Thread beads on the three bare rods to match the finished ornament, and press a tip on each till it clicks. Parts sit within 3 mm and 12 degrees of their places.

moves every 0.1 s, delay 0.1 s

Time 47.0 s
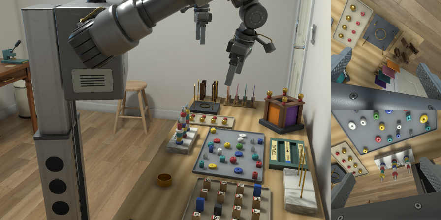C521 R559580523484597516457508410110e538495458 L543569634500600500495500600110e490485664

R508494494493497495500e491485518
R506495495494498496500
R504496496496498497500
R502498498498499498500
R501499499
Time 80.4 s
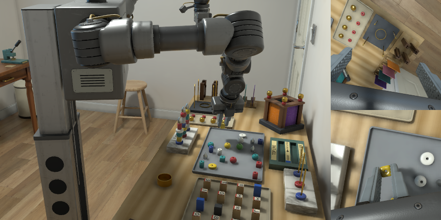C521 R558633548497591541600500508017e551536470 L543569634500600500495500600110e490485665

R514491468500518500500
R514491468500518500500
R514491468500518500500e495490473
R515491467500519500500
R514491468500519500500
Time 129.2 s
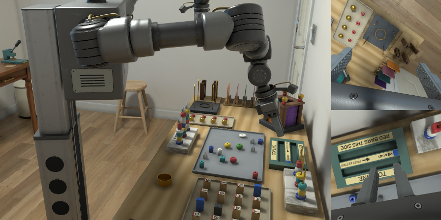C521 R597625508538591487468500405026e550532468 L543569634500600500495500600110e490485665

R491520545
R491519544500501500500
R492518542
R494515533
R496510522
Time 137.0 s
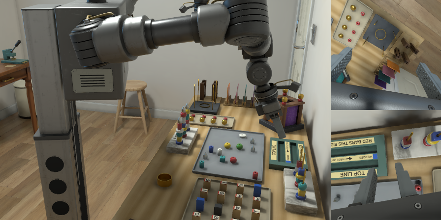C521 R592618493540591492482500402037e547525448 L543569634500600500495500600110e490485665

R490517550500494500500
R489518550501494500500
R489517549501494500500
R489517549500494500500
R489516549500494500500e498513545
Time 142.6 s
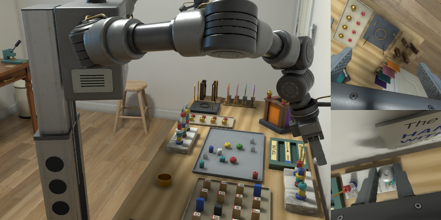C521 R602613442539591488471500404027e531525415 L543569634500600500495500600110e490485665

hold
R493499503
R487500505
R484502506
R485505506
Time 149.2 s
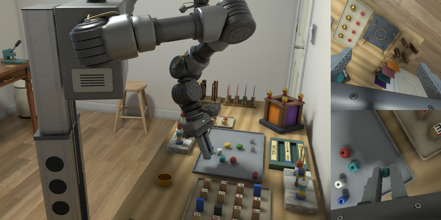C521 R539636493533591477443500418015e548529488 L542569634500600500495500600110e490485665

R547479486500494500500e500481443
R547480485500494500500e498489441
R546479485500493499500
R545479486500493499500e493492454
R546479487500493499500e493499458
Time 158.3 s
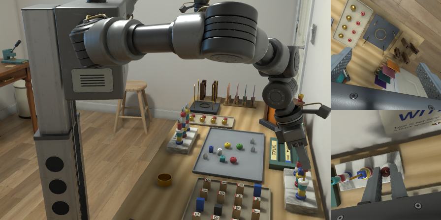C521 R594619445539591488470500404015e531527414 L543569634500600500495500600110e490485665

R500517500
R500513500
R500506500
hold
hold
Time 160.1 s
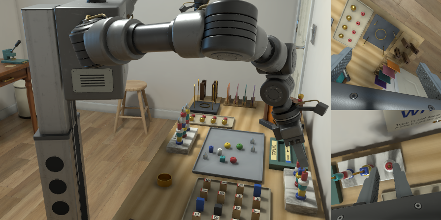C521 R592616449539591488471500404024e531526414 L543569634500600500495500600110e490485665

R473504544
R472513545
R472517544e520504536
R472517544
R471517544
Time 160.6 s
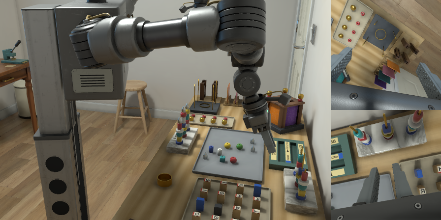C521 R578620472539591488471500404024e539524428 L543569634500600500495500600110e490485665

R471518545
R472518544
R473517543e513505559
R471518544e509500566
R472517544e505507563
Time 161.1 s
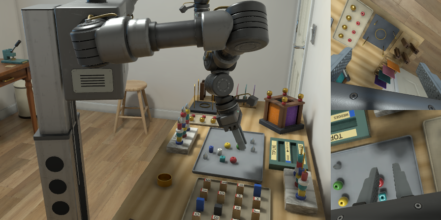C521 R563629496539591488471500404024e549530455 L543569634500600500495500600110e490485665

R471517544e500509564
R476515538e496503557
R481512528e495505542
R489507517e497505522
R495503507e498501510
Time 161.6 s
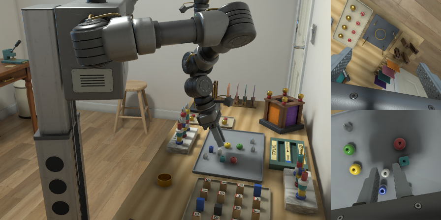C521 R550637516539591488471500404024e549533486 L543569634500600500495500600110e490485665

R499501501e500501501
Re500500499
hold
hold
hold
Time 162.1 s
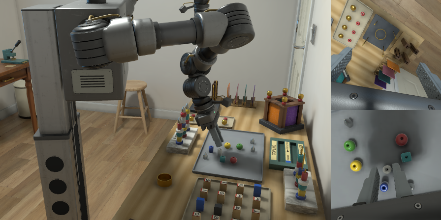C521 R550638516539591488471500404024e548534489 L543569634500600500495500600110e490485665

hold
R500509499
R500517499
R500519500
R501516500
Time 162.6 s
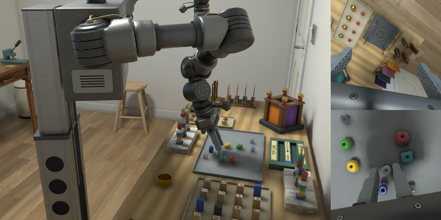C521 R550642516539591488470500404024e549537489 L543569634500600500495500600110e490485665

R500511500
R500506500
R499502500
hold
hold
R500500500500500500487
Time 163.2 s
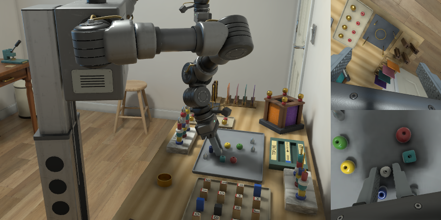C521 R550646516539591488471500404024e549541489 L543569634500600500495500600110e490485665

hold
hold
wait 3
R500497499500500500495
R502484498500500500504
R505470495
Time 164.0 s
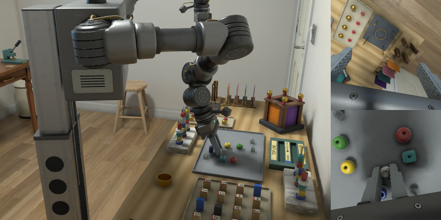C521 R550646516539591488471500404015e549541489 L543569634500600500495500600110e490485665

R515466483
R525469472e503467457
R530474466e501472451
R532476464e498476450
R533477464e495479449
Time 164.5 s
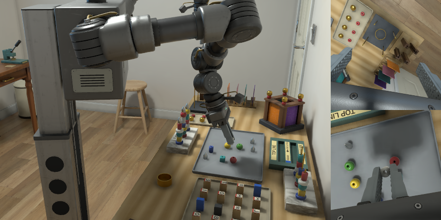C521 R559631506539591488471500404015e549526473 L543569634500600500495500600110e490485665

R532476465e492480451
R531476466e490483455
R532476466e489491454
R533480465e489500454
R534483462e488500459
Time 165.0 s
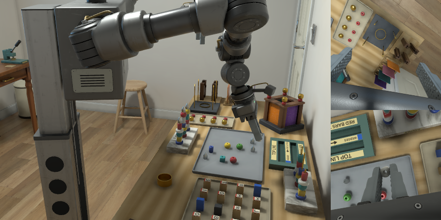C521 R576618487539591488471500404015e545517448 L542569634500600500495500600110e490485665

R534488462e489499469
R534491463e490501474
R535495462
R533498464e493513478
R526500471e495513483
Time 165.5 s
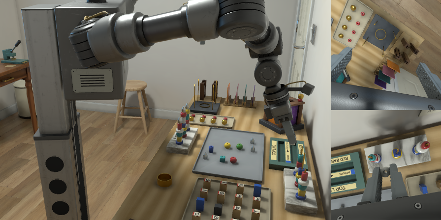C521 R595612467539591488471500404015e539518431 L543569634500600500495500600110e490485665

R518500479
R510499490
hold
hold
hold
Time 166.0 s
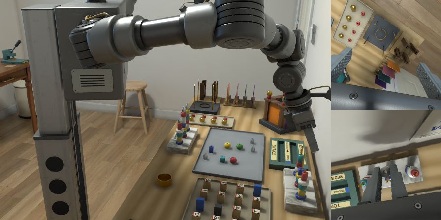C521 R603612457539591488471500404015e538522426 L543569634500600500495500600110e490485665

R494500502
R489501505
R488502506
R491504505
R495507503
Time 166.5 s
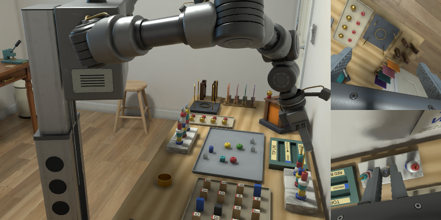C521 R600612459539591488471500404015e538522426 L543569634500600500495500600110e490485665

R498509501
R500513500
R500517500
R500521500
R500524500
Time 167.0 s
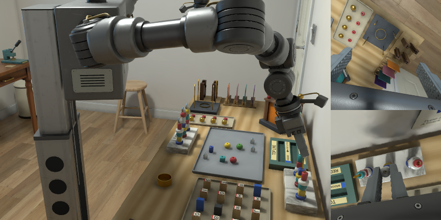C521 R599618460539591488471500404015e539526426 L543569634500600500495500600110e490485665

R500520500
R500513500
hold
R499501500
hold
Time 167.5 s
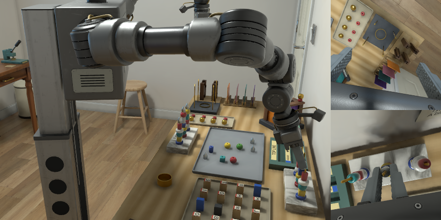C521 R599627460539591488471500404015e540531427 L543569634500600500495500600110e490485665

hold
R500500500500500500510
R500500500500500500509
hold
hold
R500496500
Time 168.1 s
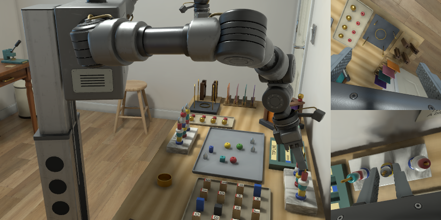C521 R599627460539591488471500404024e540532427 L543569634500600500495500600110e490485665

R500481500
R498466502e495476498
R491463514e498473506
R483470529500500500509e502477514
R478484540e507485523
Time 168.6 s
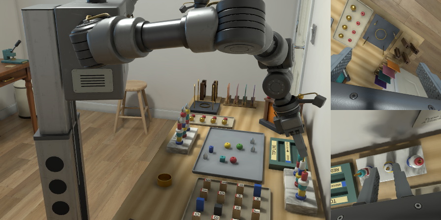C521 R597615462539591488471500404024e539523427 L543569634500600500495500600110e490485665

R475496547
R474506548500500501500
R474512547
R474517545
R474521544
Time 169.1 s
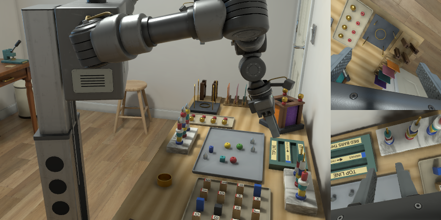C521 R584614486539591488471500404033e545521443 L543569634500600500495500600110e490485665

R475524544e511515547
R475526544e508515550
R476525543e504511554
R475525543e501512556
R475525542e498516553
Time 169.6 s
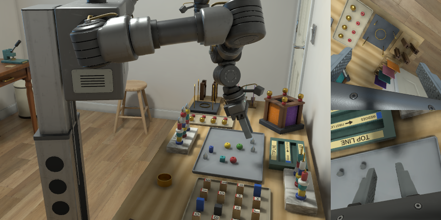C521 R571627510539591488471500404033e550528470 L543569634500600500495500600110e490485665

R477525540e495520550
R481520533e495520537
R487513523e495513526
R493507511e497506514
Re499501504
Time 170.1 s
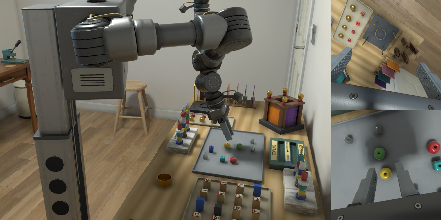C521 R561638529539591488471500404033e548537493 L543569634500600500495500600110e490485665

hold
hold
hold
hold
R500508500
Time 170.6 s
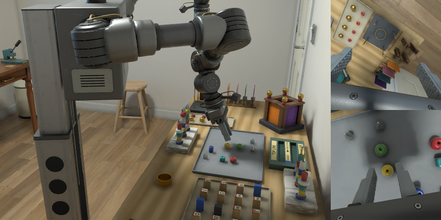C521 R560638530539591488471500404033e548537494 L543569634500600500495500600110e490485665

R500517500
R500519500
R500516500
R500511500
R499506500
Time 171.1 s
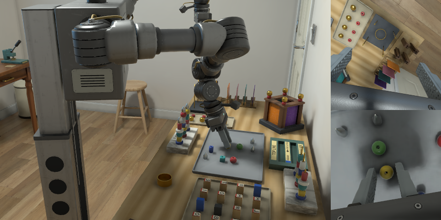C521 R560646530539591488471500404033e548543494 L543569634500600500495500600110e490485665

R500502500
hold
hold
R500499500500500500486
hold
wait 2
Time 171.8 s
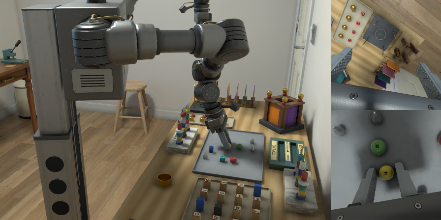C521 R560647530539591488471500404030e548544494 L543569634500600500495500600110e490485665

hold
hold
R500498499500500500495
R502486497
R506473493
R515470482
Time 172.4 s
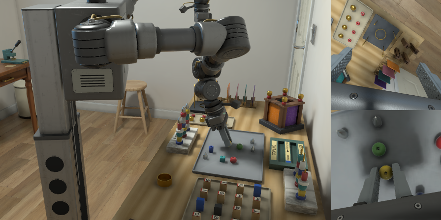C521 R561643529539591488471500404022e548542494 L543569634500600500495500600110e490485665

R524474471
R529478465
R530479465
R531479465
R531479465e498481462
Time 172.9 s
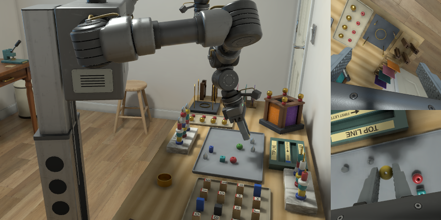C521 R574630513539591488471500404022e550530476 L543569634500600500495500600110e490485665

R530480465
R530480465
R530480465
R530480465
R531482464
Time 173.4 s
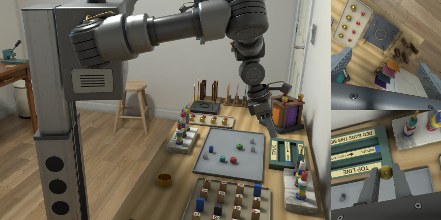C521 R590619494539591488471500404022e548522456 L543569634500600500495500600110e490485665

R531485464500500499500
R531489463e495505474
R530492465
R524496472
R517498481
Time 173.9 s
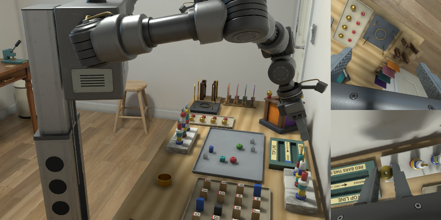C521 R607613475539591488471500404022e544522442 L543569634500600500495500600110e490485665

R508499491
hold
hold
hold
R493500503
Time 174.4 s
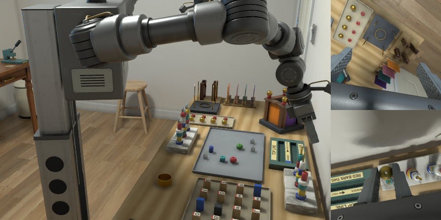C521 R610612471539591488471500404022e544522440 L543569634500600500495500600110e490485665

R486501506
R485505507
R488510505
R493512503
R498512501
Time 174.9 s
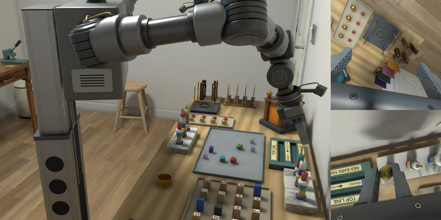C521 R604615474539591488471500404022e544523439 L542569634500600500495500600110e490485665

R500513500
R500515500
R500515500
R500513500
R500507500
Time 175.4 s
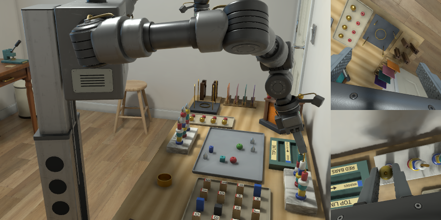C521 R604623474539591488471500404022e545528440 L543569634500600500495500600110e490485665

hold
hold
hold
R500500500500500500510
hold
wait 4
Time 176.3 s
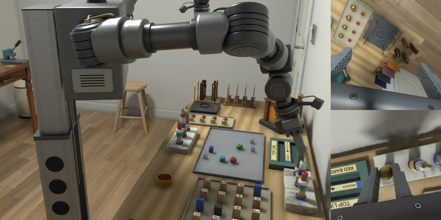C521 R604624474539591488471500404022e545529440 L543569634500600500495500600110e490485665

hold
hold
R499491500
R498476501
R489474507e496479500
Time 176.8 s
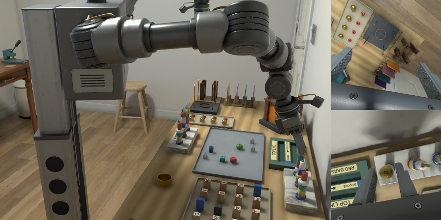C521 R604621474539591488471500404032e545528440 L543569634500600500495500600110e490485665

R475486516
R465501523
R462513524
R462521524
R462525525500500501500
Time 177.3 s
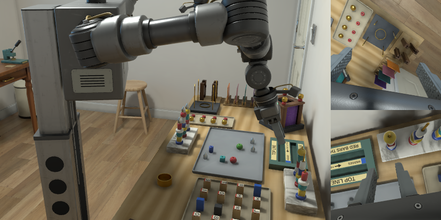C521 R588619484540591488471500404032e545523442 L543569634500600500495500600110e490485665

R463525524e509514527
R463524524e508514529
R463524524e507516530
R463524524
R469520520
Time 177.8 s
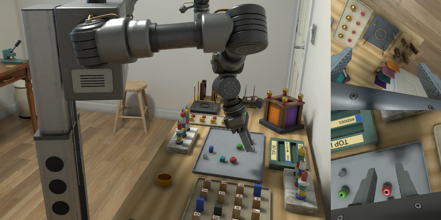C521 R569633497539591488471500404032e549531456 L543569634500600500495500600110e490485665

R477515515
R486509509
R494504503
hold
hold
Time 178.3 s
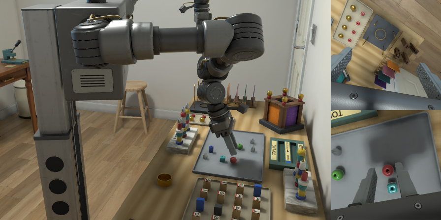C521 R560638503539591488471500404032e551538467 L543569634500600500495500600110e490485665

hold
R500508500
R500516500
R500519500
R500517500
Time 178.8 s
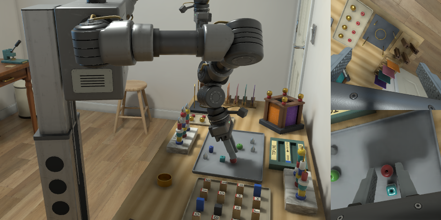C521 R560643503539591488471500404032e551541467 L543569634500600500495500600110e490485665

R500511500
R500505500
hold
hold
R500500500500500500487
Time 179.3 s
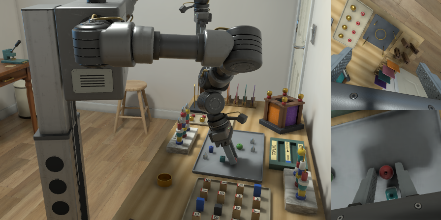C521 R560647503539591488471500404032e551545467 L543569634500600500495500600110e490485665

hold
hold
hold
R500498499
R501485498500500500495
R504470496
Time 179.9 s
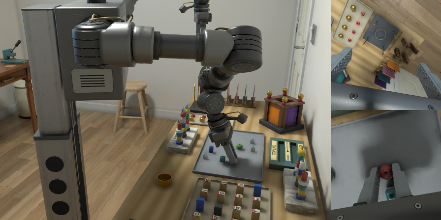C521 R560647503539591488471500404023e551545467 L543569634500600500495500600110e490485665

R513465486e498467479
R523467476e496469468
R529470470e493473460
R531473469e491478461
R531474469e489480462
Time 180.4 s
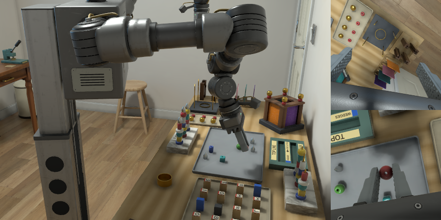C521 R569630494539591488471500404022e549530455 L542569634500600500495500600110e490485665

R531473470
R531474469
R531476468
R533481466
R535486466500500499500
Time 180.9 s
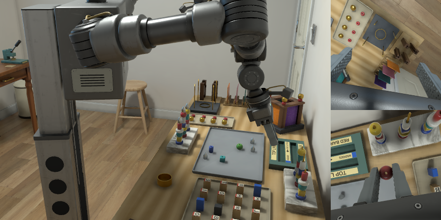C521 R585617477538591488471500404022e542522436 L542569634500600500495500600110e490485665

R535492466
R533495467
R526498473e497501493
R518499481
R509499491
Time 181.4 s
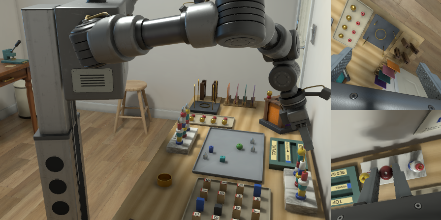C521 R602612460539591488471500404022e539522428 L543569634500600500495500600110e490485665

R502500498
hold
hold
R493500503
R488500505
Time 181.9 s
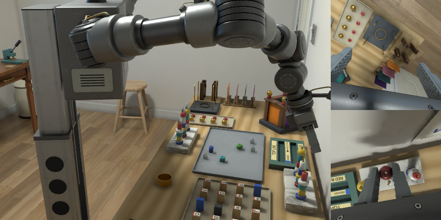C521 R605612457539591488471500404022e538522427 L543569634500600500495500600110e490485665

R486501506
R488504505
R493507503
R498509501
R500512500
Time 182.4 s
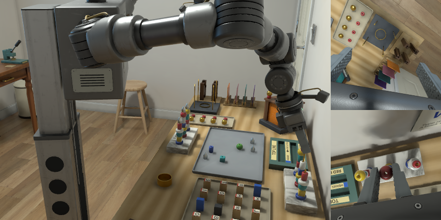C521 R599614460539591488471500404022e538522426 L542569634500600500495500600110e490485665

R500515500
R500514500
R500511500
R500506500
hold
